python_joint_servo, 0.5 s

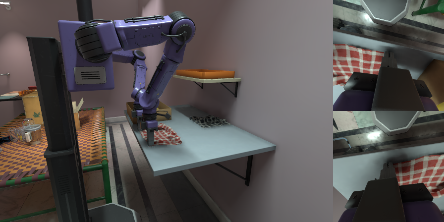R joints 106 11 27 127 -111 -39 -47, 280 -126 814, 0 1 -100, 0 100 1, 3. L joints 87 24 47 122 -101 -66 -54, 278 80 814, -1 0 -100, 0 100 0, 2. Torso joints 840. Base. Camera 57 -903 1191, 36 90 -26, 93 -37 -1
right.servo_j([1.847, 0.189, 0.470, 2.211, -1.935, -0.684, -0.814])
right.gripper.move(0.003)
left.servo_j([1.519, 0.415, 0.829, 2.134, -1.764, -1.144, -0.937])
left.gripper.move(0.002)
torso.move(0.840)
base.move(0.000, 0.000, 0.000)

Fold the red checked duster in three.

right.servo_j([2.022, 0.218, 0.497, 2.227, -1.381, -0.612, -1.330])
right.gripper.move(0.001)
left.servo_j([1.635, 0.481, 0.897, 2.158, -1.437, -1.163, -1.152])
left.gripper.move(0.001)
